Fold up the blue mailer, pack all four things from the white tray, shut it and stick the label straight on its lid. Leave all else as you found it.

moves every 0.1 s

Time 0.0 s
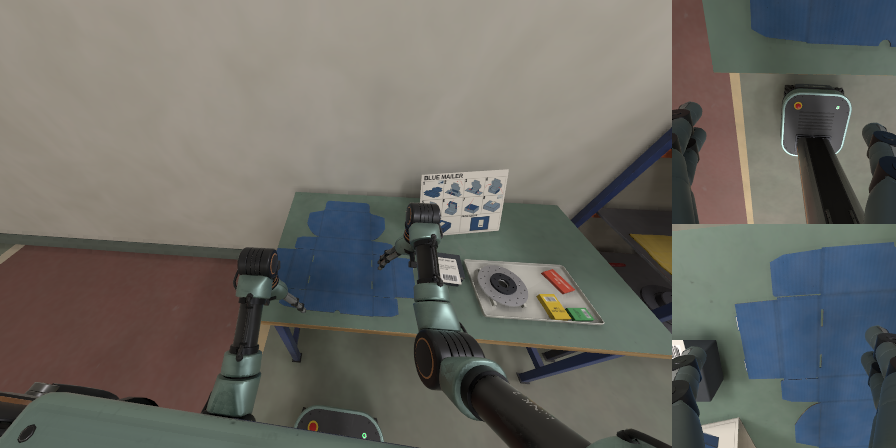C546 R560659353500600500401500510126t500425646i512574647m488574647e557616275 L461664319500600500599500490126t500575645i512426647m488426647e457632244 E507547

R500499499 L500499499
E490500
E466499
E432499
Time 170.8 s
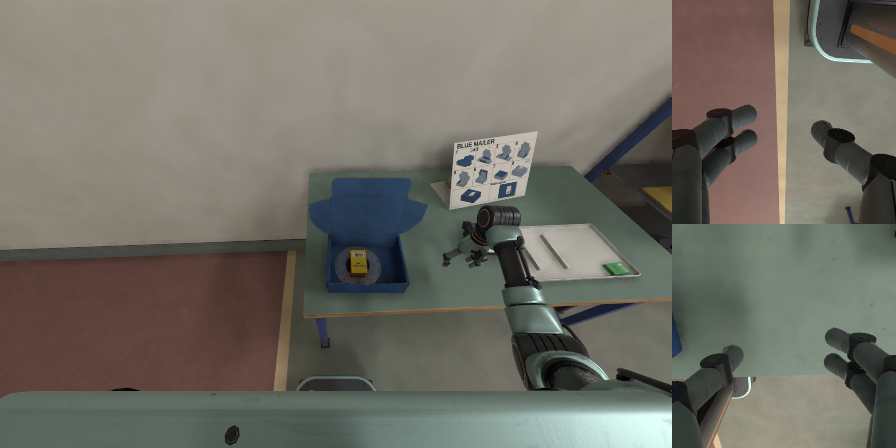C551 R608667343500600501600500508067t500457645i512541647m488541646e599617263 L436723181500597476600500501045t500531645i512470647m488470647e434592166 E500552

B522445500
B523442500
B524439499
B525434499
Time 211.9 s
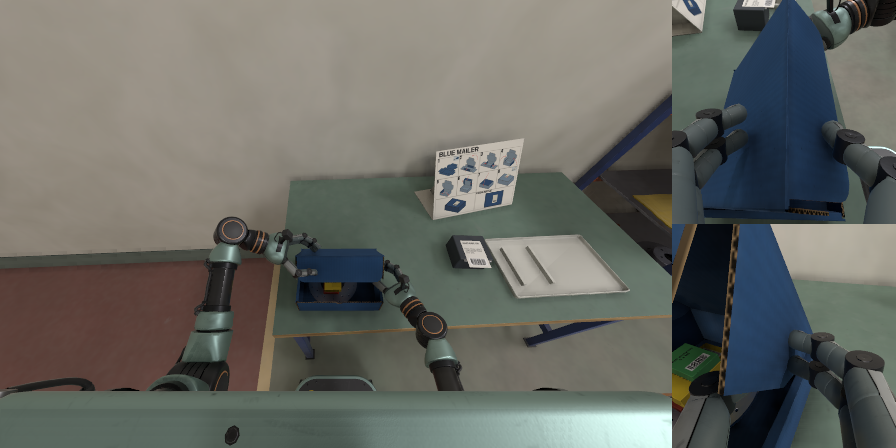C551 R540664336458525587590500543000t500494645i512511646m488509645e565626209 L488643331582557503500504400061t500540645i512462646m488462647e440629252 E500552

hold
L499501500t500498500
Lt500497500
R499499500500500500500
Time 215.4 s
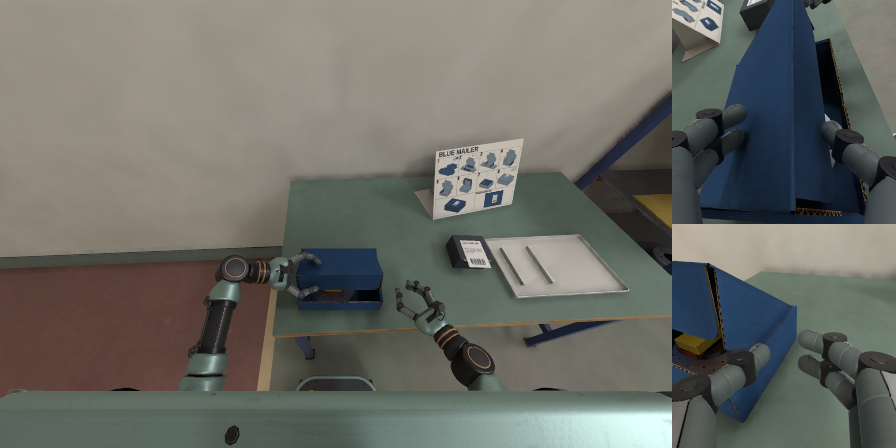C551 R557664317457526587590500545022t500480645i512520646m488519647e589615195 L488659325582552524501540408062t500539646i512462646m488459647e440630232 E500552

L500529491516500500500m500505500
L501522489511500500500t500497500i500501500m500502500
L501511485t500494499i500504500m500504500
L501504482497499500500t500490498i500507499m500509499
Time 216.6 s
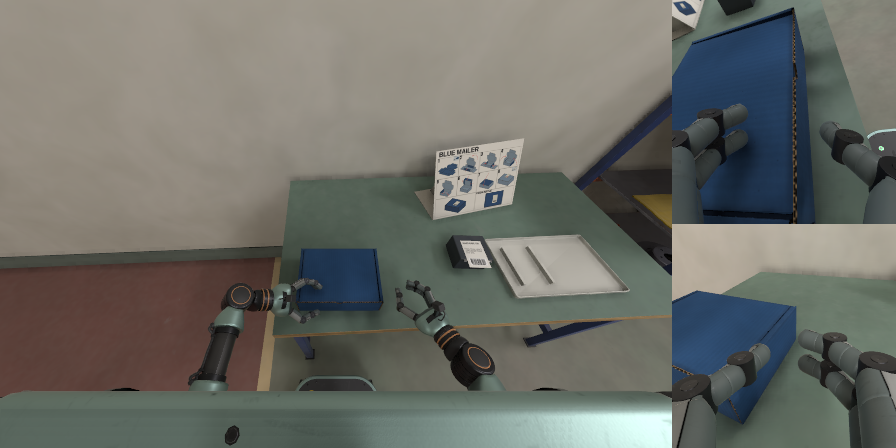C551 R557663317457526587590500544022t500480645i512520646m488519647e589615195 L489675313582554521501535406060t500539645i512463647m488462646e442630222 E500552

hold
hold
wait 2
R499500501
Lm500502501
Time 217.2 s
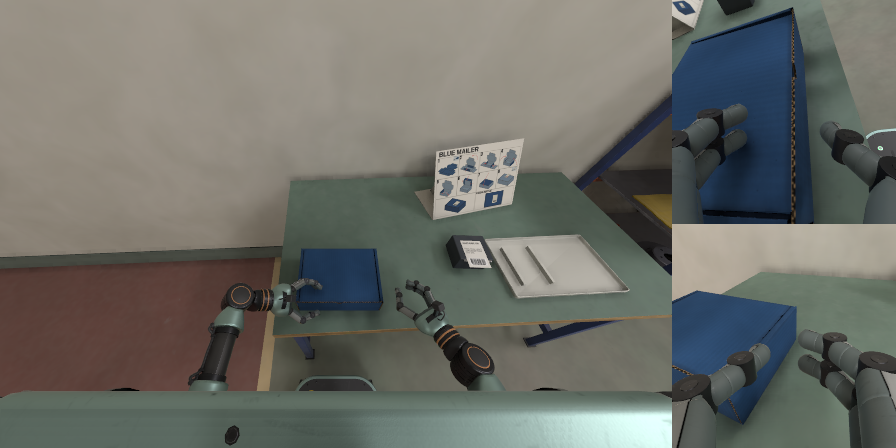C551 R557664317457526587590500544022t500480645i512520646m488519647e589615195 L489675313582554521501534406060t500539645i512462647m488461646e442630222 E500552

hold
hold
R518508497496493486500t500495500i500504500m500505500 L493478494500498504500m500502500
R537515494493486472500 L486456488499495508500
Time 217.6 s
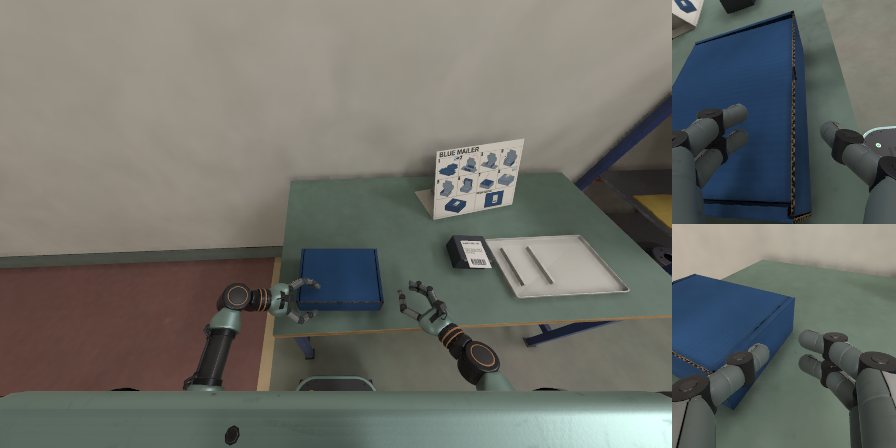C551 R563666316455535582585489551026t500478645i512521646m488521647e594614196 L487669311579557523502534406060t500539645i512462647m488462647e442629220 E500552

R552515495493484466500 L482447487498485508500
R559513498494486466500 L481450488496472505500m500499500
R560510502495489467500 L478462487494465502500
R561506505496490468500 L474475485491463499500
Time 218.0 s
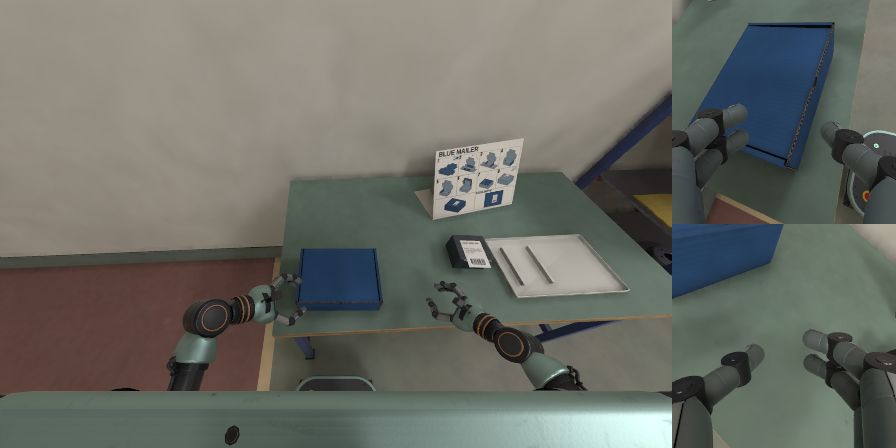C551 R587672317464562570559457568032t500475645i512523646m488524647e620600206 L477651306560565547538528412060t500539645i512462647m488462647e436623203 E500552

R561502510498492470500 L472498480487464497500
R559500513499493472500 L472523475484468497500
R559496517501493472500 L473539469482473498500
R559492520502493472500 L475547465482477499500
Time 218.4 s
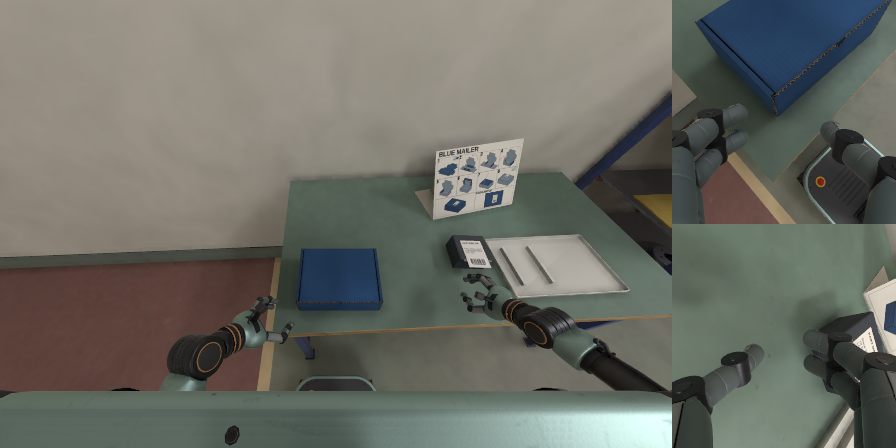C551 R614671323485572567528438573032t500475645i512523646m488524647e634587218 L465662294540576552574507433060t500539645i512462647m488462647e435614186 E500552

R553490524502494474500 L478548464483481500500
R550491528503494475500 L480548461484483501500
R535502527503496482500 L483543462486487502500
R516517524 L485538463487489502500
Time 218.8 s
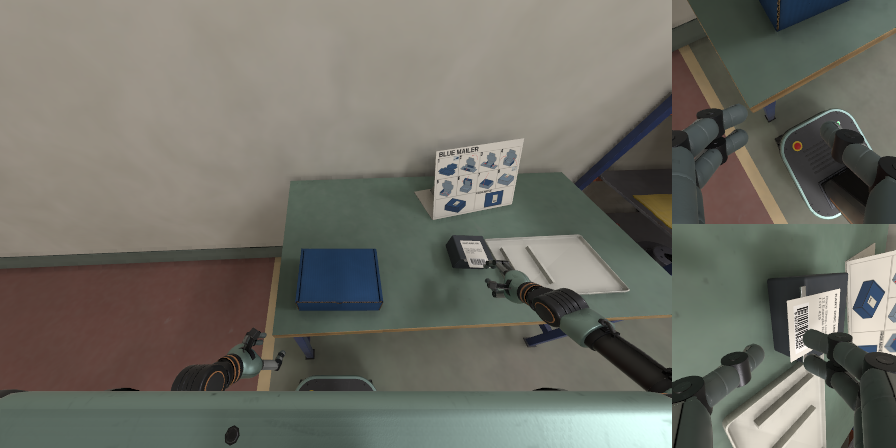C551 R632671335501572569503431572032t500475645i512523646m488524647e635589223 L457682278528587541588494452060t500539645i512462647m488462647e436607179 E500552

R502523520500500498500 L486535463487490502500
R497514511 L485536459487491502500
R498505503 L485537453487491503500
R499500500 L484535448486491503500
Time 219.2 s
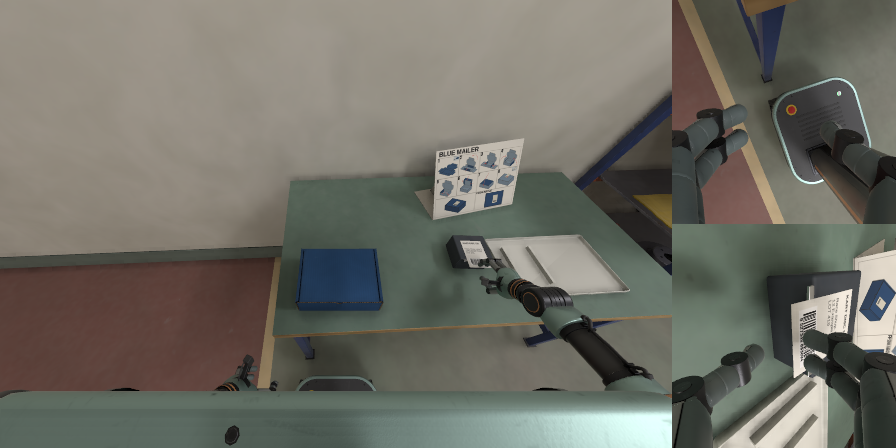C551 R633676339502572569502431572032t500475645i512523646m488524647e626601226 L451698258520594527594489467060t500539645i512462647m488462647e436603175 E500552

L485533445486491504500
L485531446487491504500
L486529444487492504500
L486524443487493504500
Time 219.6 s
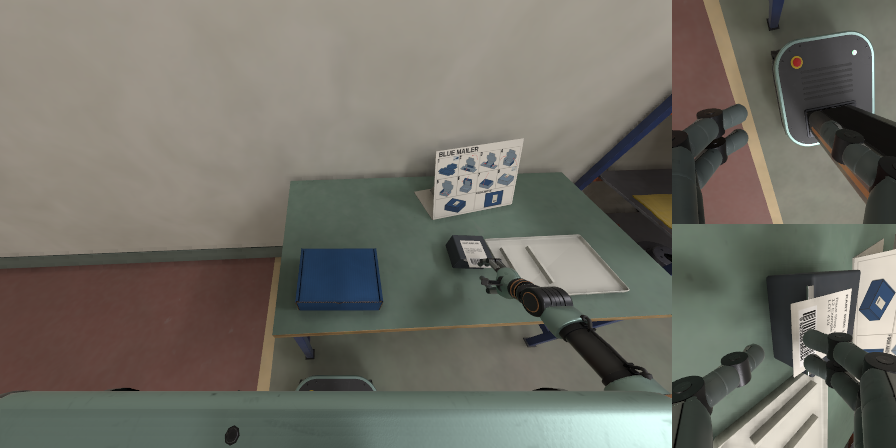C551 R632676339502572569502431572032t500475645i512523646m488524647e626602226 L446710237514598512597489480060t500539645i512462647m488462647e435599172 E500552

L486521440487493504500
L486519440488493505500
L486518438488493505500
L486513438488494505500
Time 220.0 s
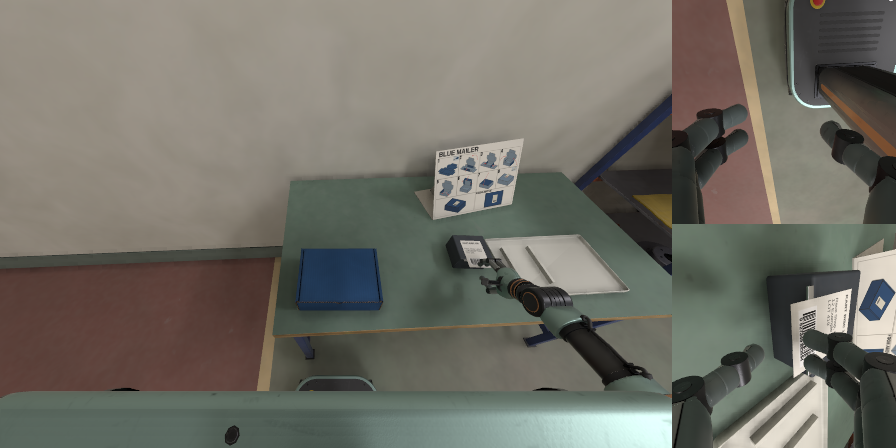C551 R632676339502572569502431572032t500475645i512523646m488524647e626602226 L440719211507600495599493492060t500539645i512462647m488462647e436595169 E500552

L486508437488495505500
L487506437488495505500
L488506443489495505500
L493503467493497503500
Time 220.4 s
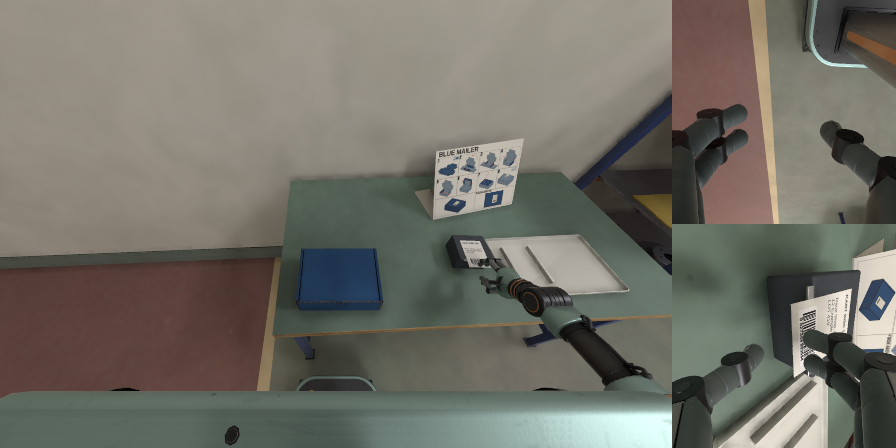C551 R632676339502572569502431572032t500475645i512523646m488524647e626602226 L435722182500597477600500501060t500539645i512462647m488462647e435592167 E500552

L498500489
hold
hold
hold
L499500501
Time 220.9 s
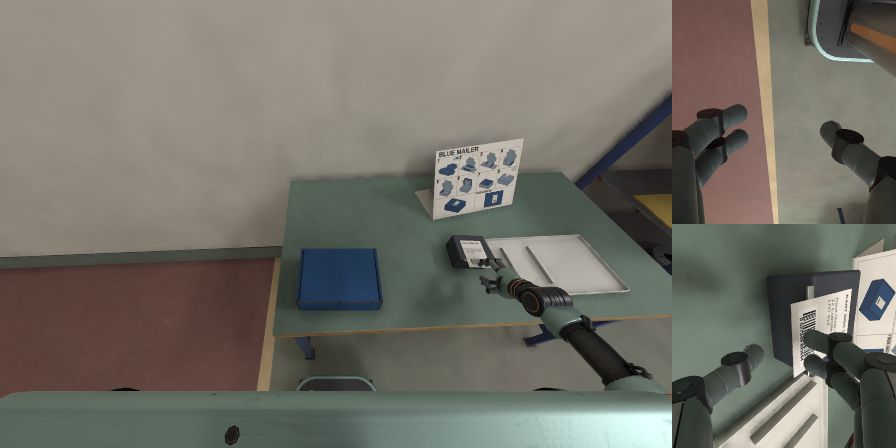C551 R632676339502572569502431572032t500475645i512523646m488524647e626602226 L435722181500597476600500501060t500539645i512462647m488462647e436591166 E500552

R499499500 L499500501
R498499500 L500500501
L500500501
hold
hold
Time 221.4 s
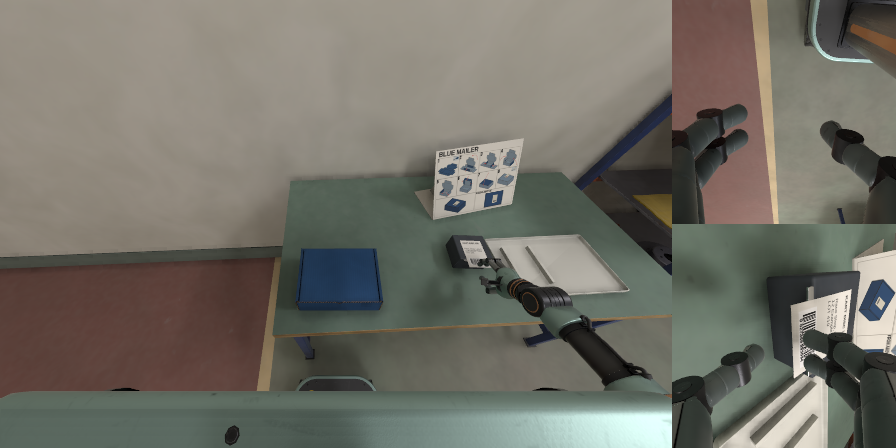C551 R632676339502572569502431572032t500475645i512523646m488524647e626602226 L435722181500597476600500501060t500539645i512462647m488462647e436592167 E500552

R500500502
R500501509
R499503517500501500500
R499503520
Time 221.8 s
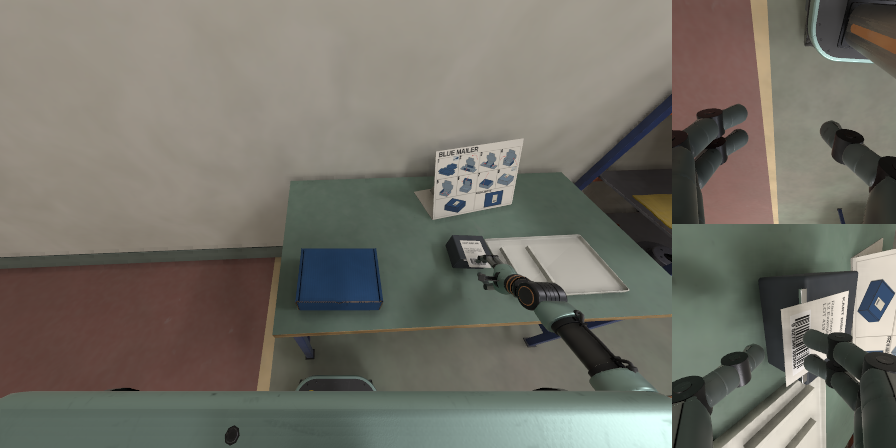C551 R632677344502572569503430572032t500475645i512523646m488524647e624605229 L435722181500597476600500501060t500539645i512462647m488462647e436592167 E500552

R500502520
R500500512
hold
R499499500
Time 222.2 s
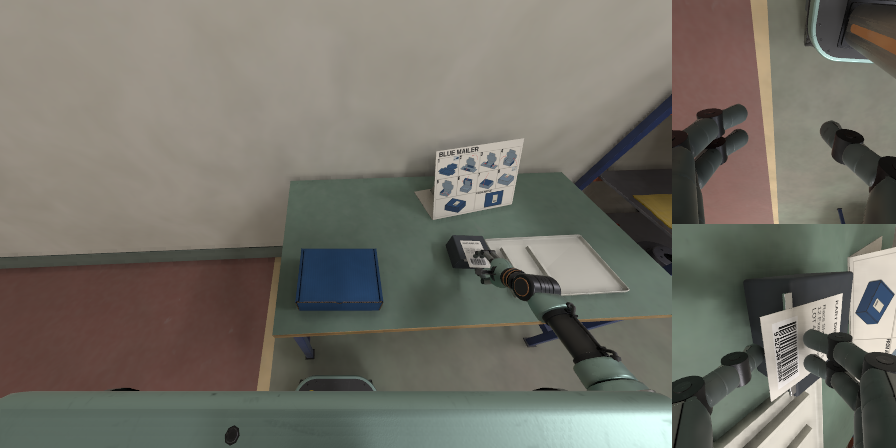C551 R632677348502572569503431572032t500475645i512523646m488524647e621609233 L435722181500597476600500501060t500539645i512462647m488462647e436591166 E500552

hold
Rt500504500i500497500m500496500
Rt500505500i500496500m500495500
Rm500495500
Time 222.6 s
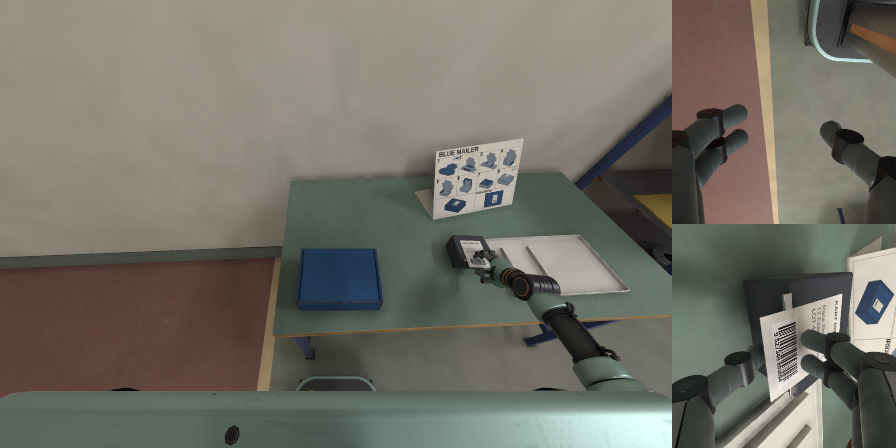C551 R632677348502572569503431572025t500479645i512521646m488521647e620609233 L435722181500597476600500501060t500539645i512462647m488462647e436592166 E500552

Rt500505500i500496500m500495500
Rt500505500i500496500m500495500
Ri500496500m500495500
Rt500505500i500496500m500495500
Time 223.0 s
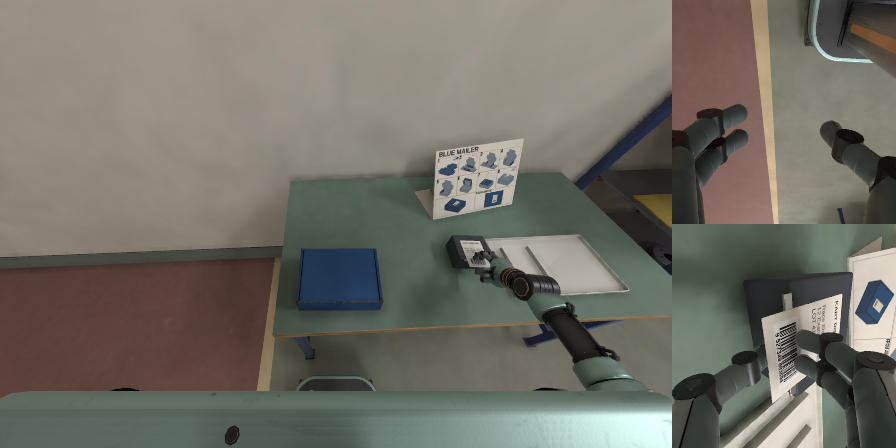C551 R632677348502572569503431572016t500483645i512517646m488516647e620609233 L435722181500597476600500501060t500539645i512462647m488462647e436592167 E500552

Rt500505500i500496500m500495500
Ri500496500m500495500
Rt500505500i500496500m500495500
Rt500505500i500496500m500499500
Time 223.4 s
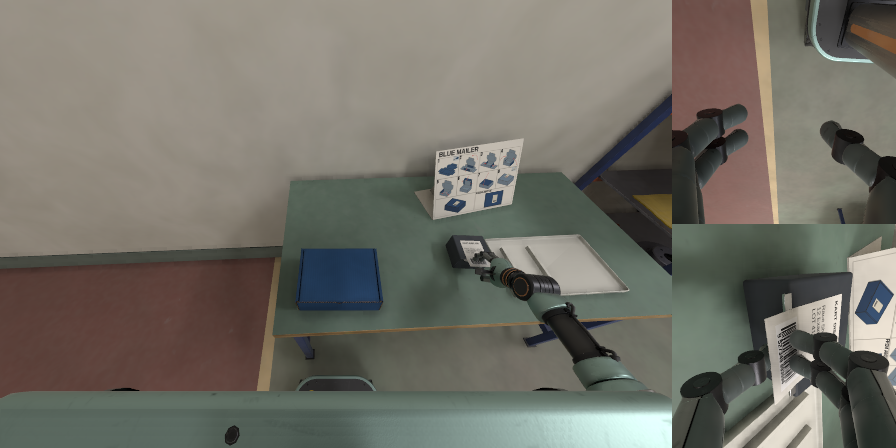C551 R632677348502572569503431572007t500488645i512513646m488512647e620609233 L435722181500597476600500501060t500539645i512462647m488462647e436592167 E500552

Rt500499500i500496500
R500500500t500498500i500496500
Rt500505498i500497499m500494498
Rt500515493i500492496m500488495
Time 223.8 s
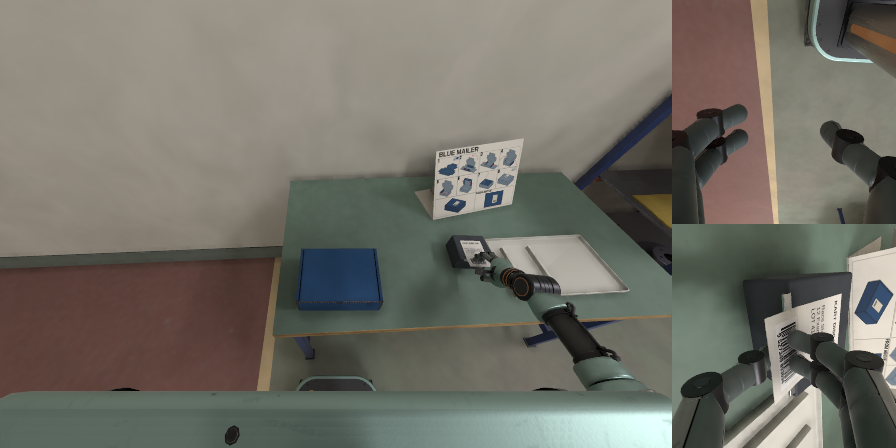C551 R632677348502572570503430572004t500490645i512511647m488511647e621609233 L435722181500597476600500501060t500539645i512462647m488462647e436592167 E500552

Rt500523489i500486493m500483493
R500500500i500484492m500481491
R500495501t500516491i500483492
R500489502t500513493m500480491
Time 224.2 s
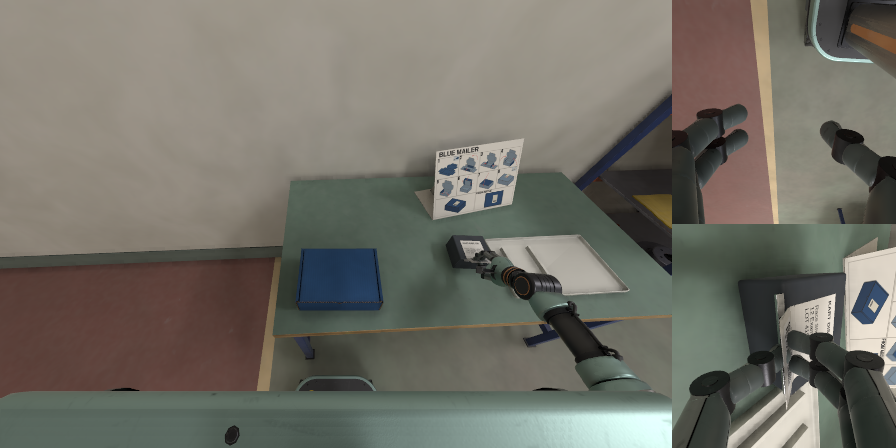C551 R632675349502572570503430572000t500497643i512509646m488509646e621608233 L435722181500597476600500501060t500539645i512462647m488462647e436592166 E500552

R500484502
R500481502
R500481503
R499481505t500510494i500487493m500487493
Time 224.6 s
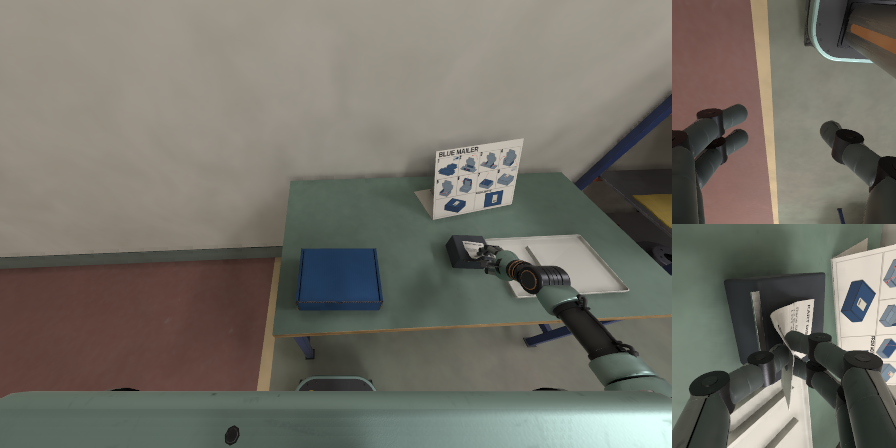C551 R632668350502572569503431572000t500497643i512508645m488507646e625604234 L435722181500597476600500501060t500539645i512462647m488462647e436592167 E500552

R499481507t500507497i500490495m500490495
R499483506
R499482504t500507497
R500482501
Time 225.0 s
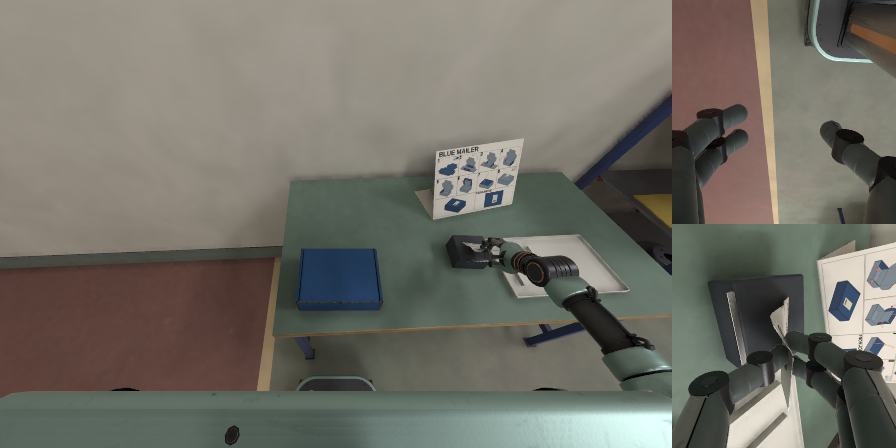C551 R632660352503572569503431572000t500496643i512508645m488507646e628600234 L435722181500597476600500501060t500539645i512462647m488462647e436591166 E500552

R500481500
R499483499
R498489499
hold
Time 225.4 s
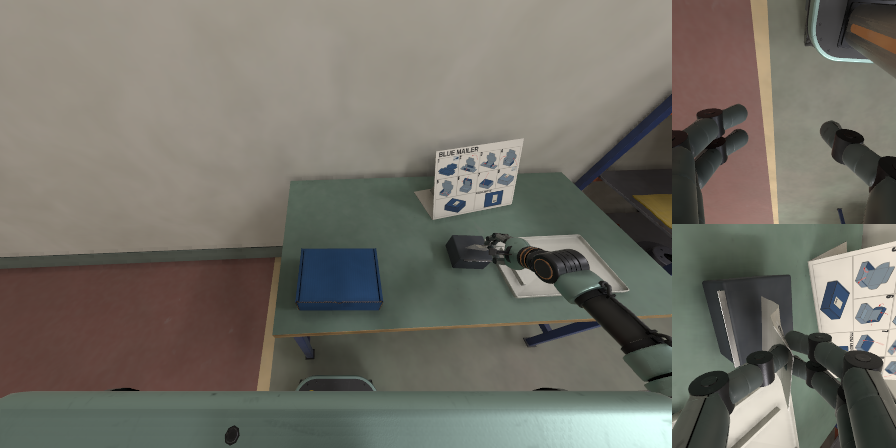C551 R632655352502572569503431572000t500496643i512508645m488507646e632594234 L435722181500597476600500501060t500539645i512462647m488462647e436592167 E500552

R499499500
hold
R497497500
R485483499
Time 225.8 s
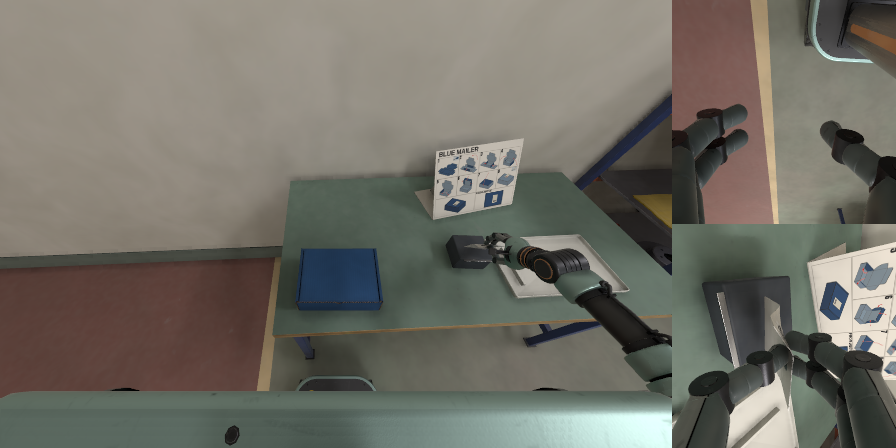C551 R631654351502572569503431572000t500496643i512508645m488507646e633594234 L435722181500597476600500501060t500539645i512462647m488462647e436592166 E500552

R470471498
R456476497500499500500
R448488497
R446494498500499500500
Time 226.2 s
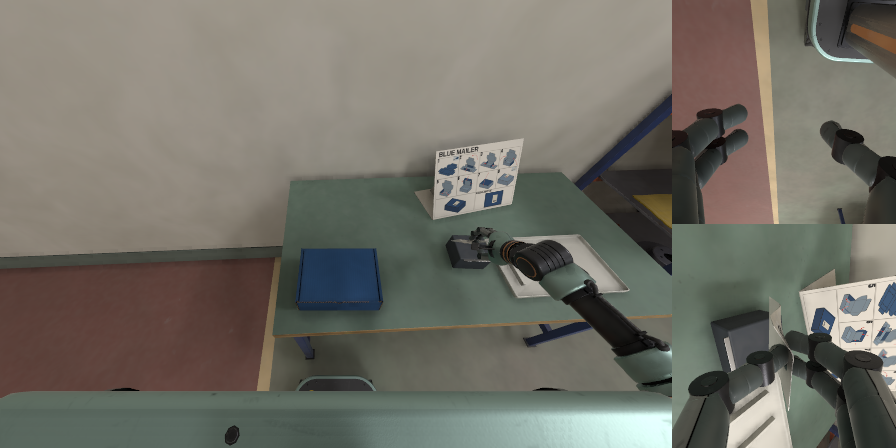C551 R612646350502572569503430572000t500496643i512508645m488507646e632595233 L435722181500597476600500501060t500539645i512462647m488462647e436592167 E500552

R446495498t500506497i500489494
R445496497500498500500
R446497497
R446497498500499500500
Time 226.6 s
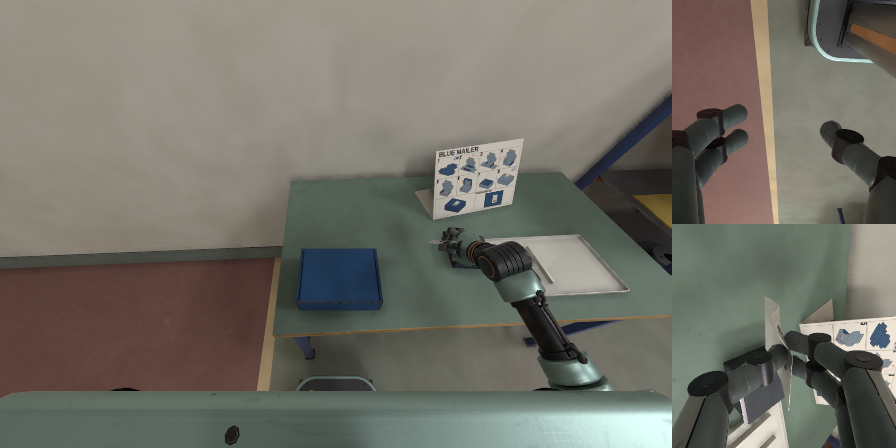C551 R589644348501572570501430572000t500496643i512508645m488507646e612616233 L435722181500597476600500501060t500539645i512462647m488462647e436592167 E500552

R445496498500499500500
R447496498500498500500
R451497497
R467498498
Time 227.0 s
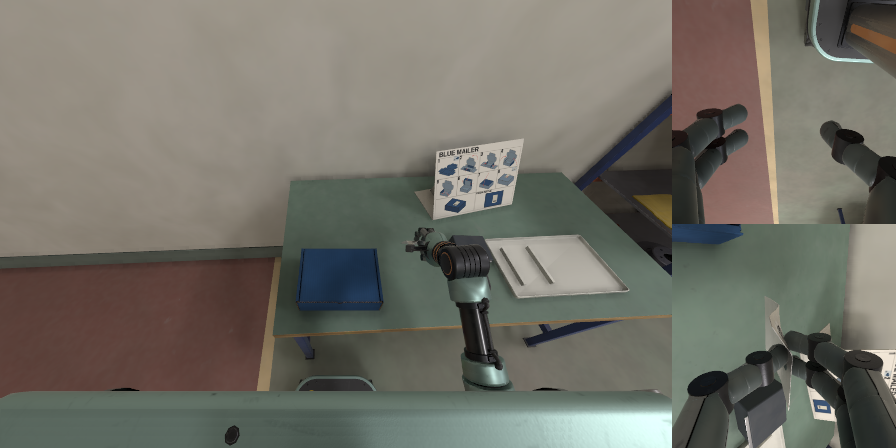C551 R570643347499572570500430572000t500496643i512508645m488507646e577630233 L435722181500597476600500501060t500539645i512462647m488462647e436591166 E500552

hold
R499500500
hold
hold
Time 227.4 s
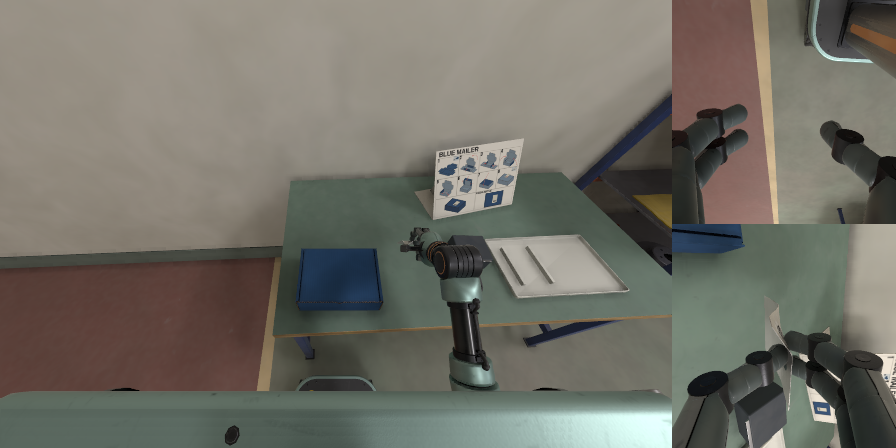C551 R567643347499572570500430572000t500496643i512508645m488507646e570631233 L435722181500597476600500501060t500539645i512462647m488462647e436592167 E500552

B499505500
B498517500
B496531499
B494543499
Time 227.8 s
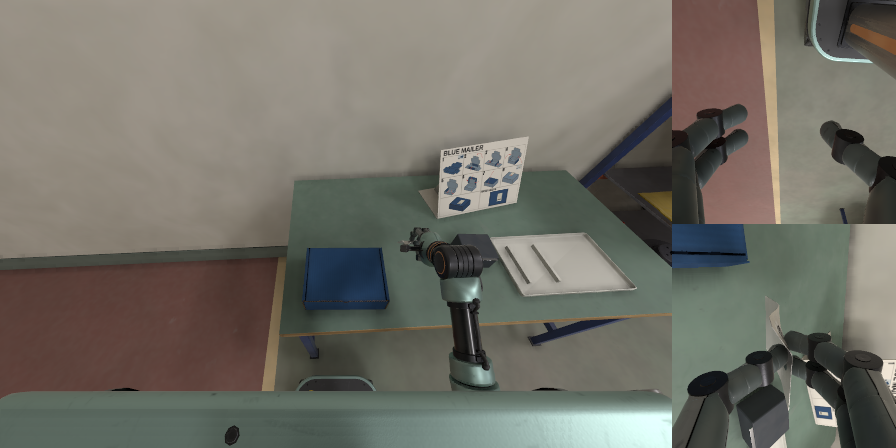C551 R565643347499572569500430572000t500496643i512508645m488507646e570631233 L433722181500597476600501501060t500539645i512462647m488462647e436592166 E500552

B493552499
Rt500506498m500489494 B492560499
B492560499
B492559499
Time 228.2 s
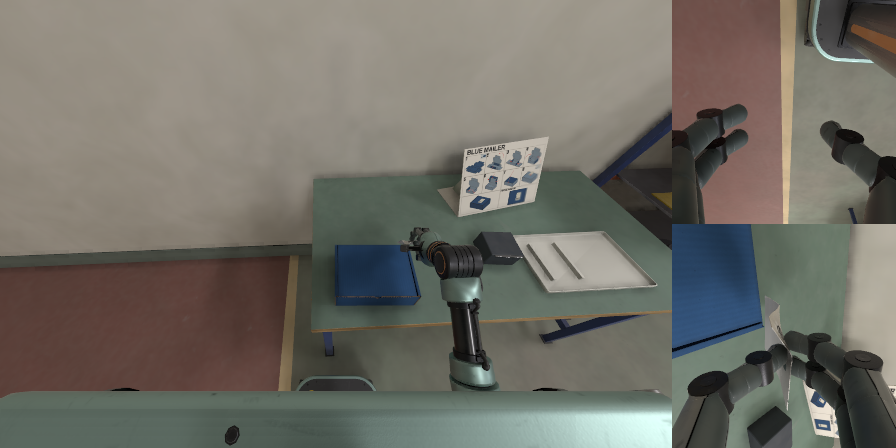C551 R567642347499572570500430572000t500495643i512508645m488506645e575631234 L435723181500597476600500501060t500539645i512462647m488462647e440592167 E500552

B492557499
B493548499
B495538499
B496526499
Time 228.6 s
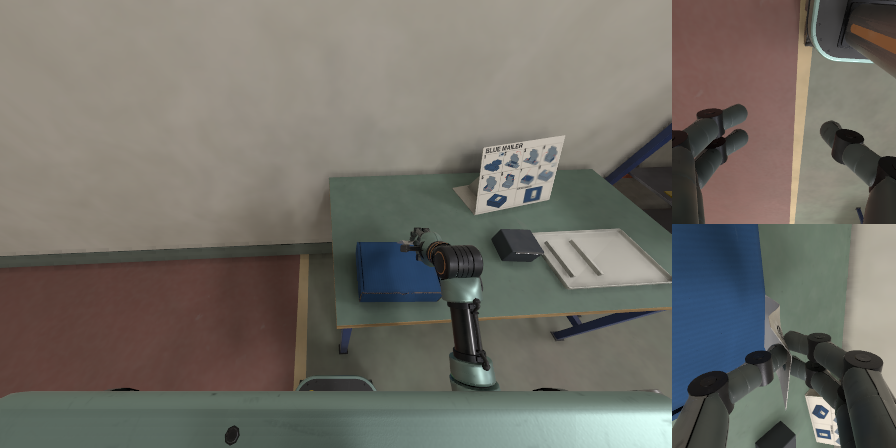C551 R567642347500572570500430572000t500495643i512508645m488506645e574631234 L436723181501597476600499501060t500539645i512462647m488462647e439592167 E500552

Ri500489495m500491496 B498512500
hold
hold
hold
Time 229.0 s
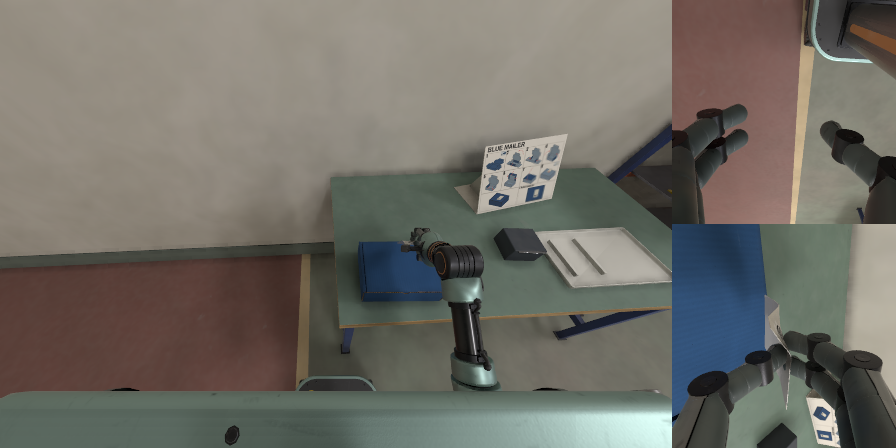C551 R567643347499572570500430572000t500495644i512507645m488506645e570630233 L435722181500597476600500501060t500539645i512462647m488462647e435591166 E500552

hold
hold
hold
hold
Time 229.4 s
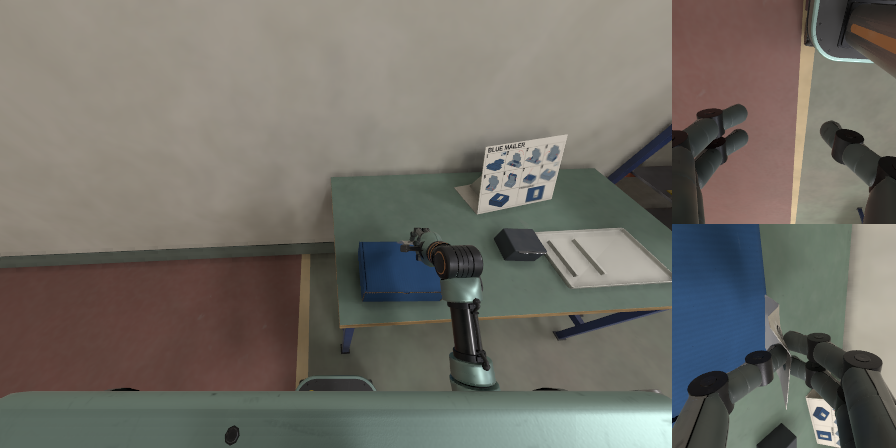C551 R567643347499572570500430572000t500495644i512507645m488506645e571631233 L435722181500597476600500501060t500539645i512462647m488462647e437592167 E500552

hold
R502511507500492500500
R502521512500485500500
R503524507500489500500t500509497i500488494m500489495
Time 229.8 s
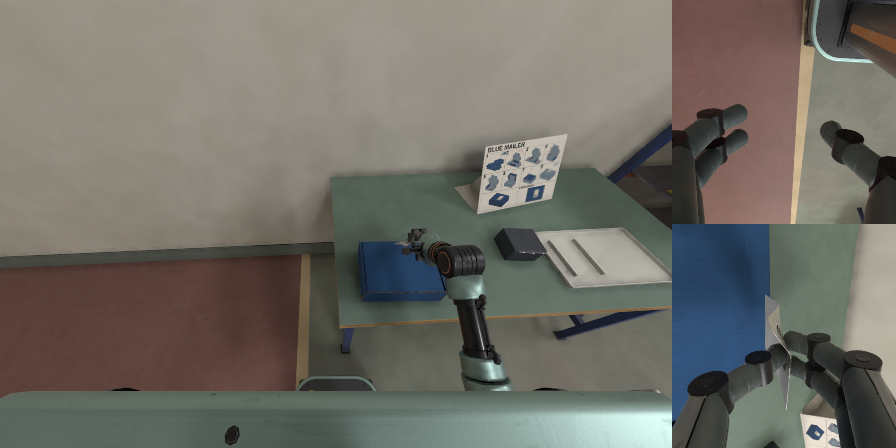C551 R567648350491572569490430571000t500495644i512507645m488506645e577630234 L435722181500597476600500501060t500539645i512462647m488462647e436592167 E500552

R502524499t500511495i500486493m500487494
R501520491t500509496i500487493m500488494
R501515487t500507497i500488494m500490495
R502513485t500509497m500489495
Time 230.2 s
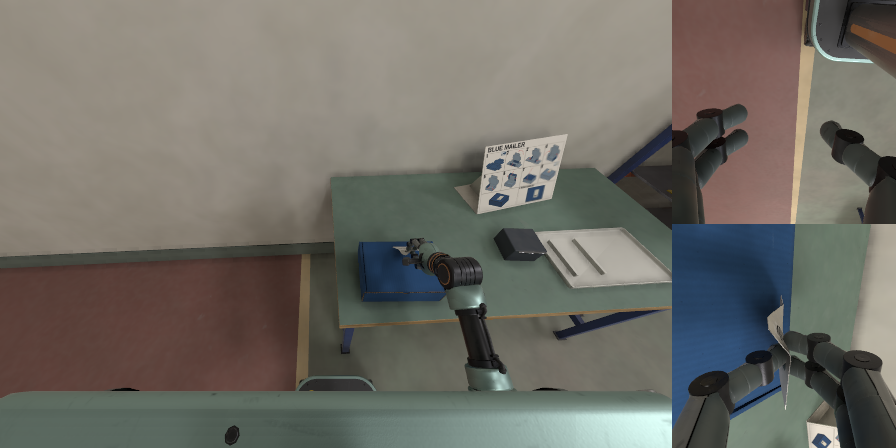C551 R568657346490572569489430571000t500495644i512507645m488506646e580629229 L435722181500597476600500501060t500539645i512462647m488462647e436592167 E500552

R502513486t500508497m500490495
R502514487
R502515488
R501516489
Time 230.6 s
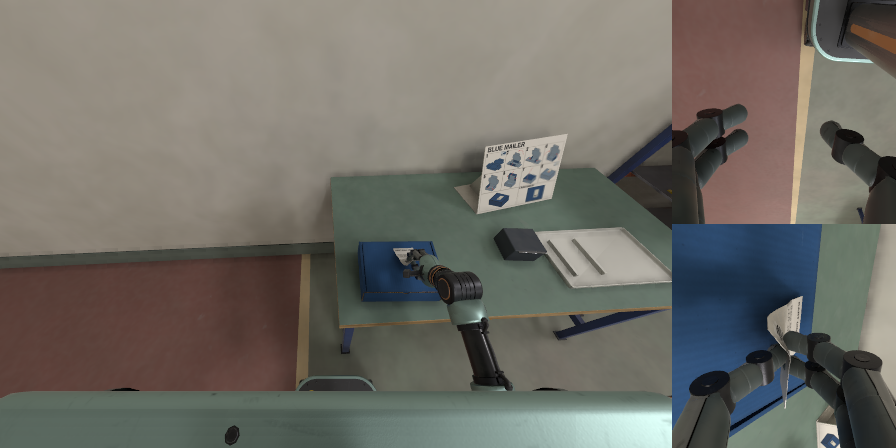C551 R568663341489572569489430571000t500495644i512507645m488506646e581628222 L435722181500597476600500501060t500539645i512462647m488462647e436592167 E500552

R501516491
R501518492
R501517494
R501511496
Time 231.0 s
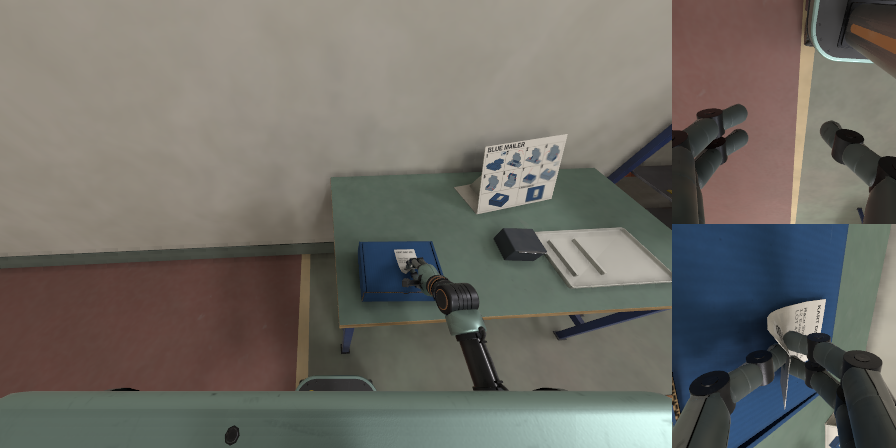C551 R569670337489572569489430571000t500495644i512507645m488506646e581627219 L435722181500597476600500501060t500539645i512462647m488462647e436592167 E500552

hold
hold
hold
hold
hold
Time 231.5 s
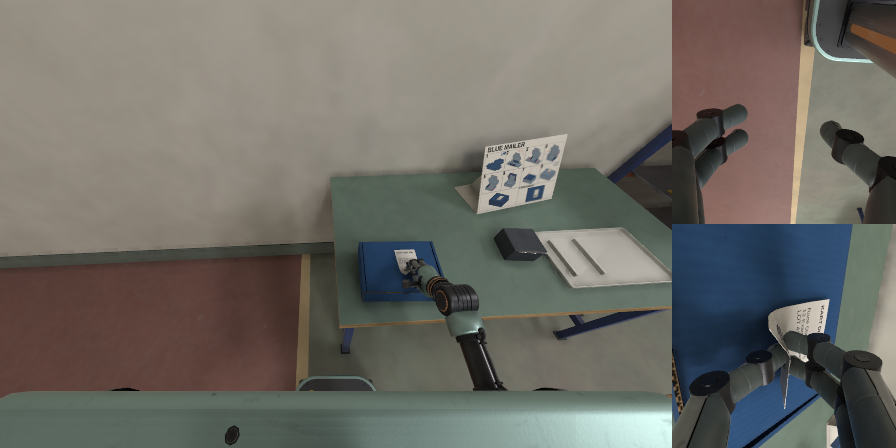C551 R569671337489572569489430571000t500495644i512507645m488506646e581627218 L435722181500597476600500501060t500539645i512462647m488462647e436592167 E500552

R500500501
hold
hold
hold
R499500501500501500500
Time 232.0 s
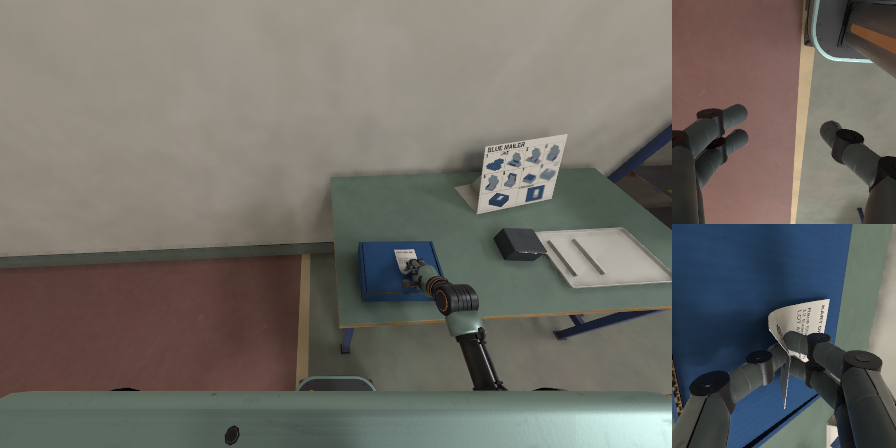C551 R569671337489572569489430571000t500495644i512507645m488506646e581627218 L435722181500597476600500501060t500539645i512462647m488462647e436592167 E500552

R498500501500502500500
R497500501500503500500
R497499501500503500500
R497499501500503500500
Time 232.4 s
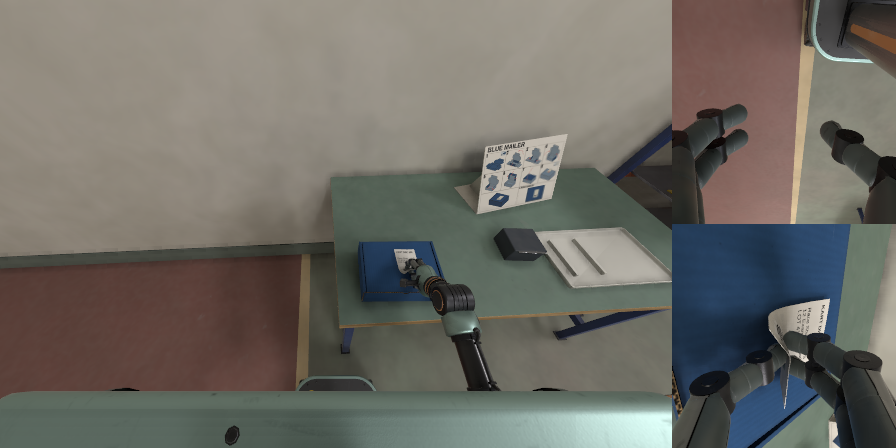C551 R568671338492572569492430571000t500495644i512507645m488506646e577628218 L435722181500597476600500501060t500539645i512462647m488462647e436592167 E500552

R498500501500503500500
R499500501
hold
hold
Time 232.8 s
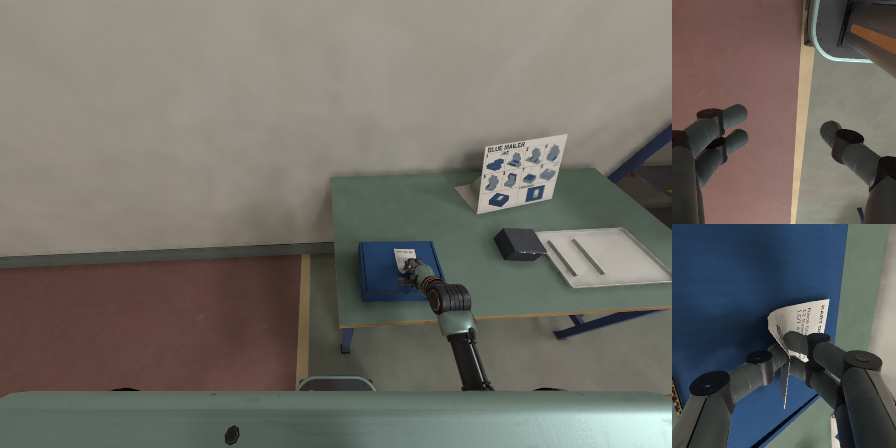C551 R567671338494572569494430572000t500495644i512507645m488506646e575628218 L435722181500597476600500501060t500539645i512462647m488462647e436592167 E500552

R500500501492500499500t500504498i500494497m500495498
R500500502484500499500t500501500i500499500m500499500
R500500504480500499500t500498500i500502500m500502500
R500502504480500498500t500497500i500503500m500503500
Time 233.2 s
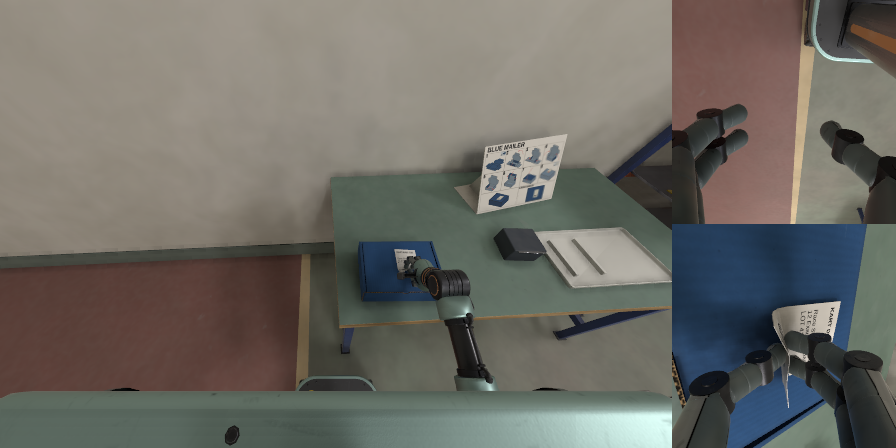C551 R567671338495583555493445583000t500494644i512509645m488507646e574630227 L435722181500597476600500501060t500539645i512462647m488462647e436592167 E500552

R500502503480500498500t500496500i500504500m500504500
R500503503479500499500t500488501i500509500m500508500
R500503503480500499500t500483502i500510501m500509500
R500503504480500498500t500483502i500506501
